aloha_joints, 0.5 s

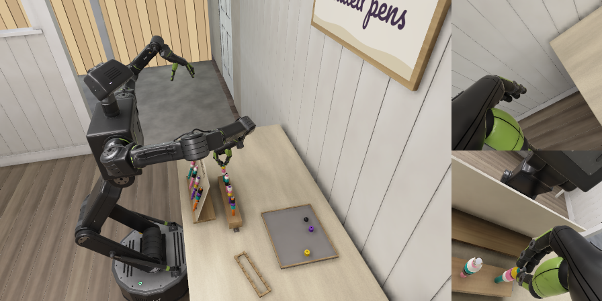R joints 107 21 -119 69 -36 96 56, 458 -122 155, 1 0 -100, -96 30 -1, 3, tips 15 38 124, 24 56 125, 6 56 125, -10 42 56, -22 42 51. L joints 89 93 -43 117 -87 99 -151, 339 432 347, 0 0 -100, -99 -10 0, 96, tips 15 12 123, 21 -106 124, 4 -106 125, -13 -107 122, -28 -104 102. Torso joints 416. Base. Camera 311 -1145 1035, 12 78 -62, 98 -19 -5
[1.554, 1.625, -0.752, 2.034, -1.527, 1.721, -2.640, 1.00, 0.015, 0.012, 0.123, 0.021, -0.106, 0.124, 0.004, -0.106, 0.125, -0.013, -0.107, 0.122, -0.028, -0.104, 0.102, 1.873, 0.363, -2.070, 1.208, -0.622, 1.677, 0.984, 0.04, 0.015, 0.038, 0.124, 0.024, 0.056, 0.125, 0.006, 0.056, 0.125, -0.010, 0.042, 0.056, -0.022, 0.042, 0.051, 0.416, 0.000, 0.000, 0.000]

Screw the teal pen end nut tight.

[1.553, 1.627, -0.754, 2.031, -1.527, 1.718, -2.644, 1.00, 0.015, 0.012, 0.123, 0.021, -0.106, 0.124, 0.004, -0.106, 0.125, -0.013, -0.107, 0.122, -0.028, -0.104, 0.102, 2.037, 0.681, -2.203, 1.632, -0.571, 0.953, 1.857, 0.00, 0.015, 0.045, 0.122, 0.023, 0.051, 0.123, 0.006, 0.053, 0.123, -0.010, 0.042, 0.057, -0.021, 0.042, 0.051, 0.416, 0.000, 0.000, 0.000]
